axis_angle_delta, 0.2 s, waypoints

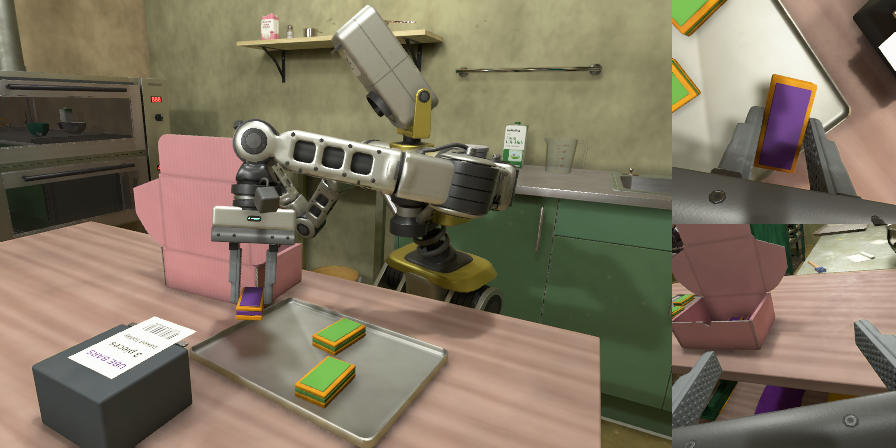R 324 -386 1027, 78 61 -15, 62 -78 7, 110. L 575 187 938, 18 15 -97, 82 -57 6, 34. Base. Camera 854 703 1201, -62 -74 -27, -77 64 1

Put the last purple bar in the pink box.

right position: 0.0 0.0 0.0
left position: -2.9 1.7 3.7; rotation: -0.12 -0.67 -0.73 7.0; gripper: 3.3
base: 0.0 0.0 0.0
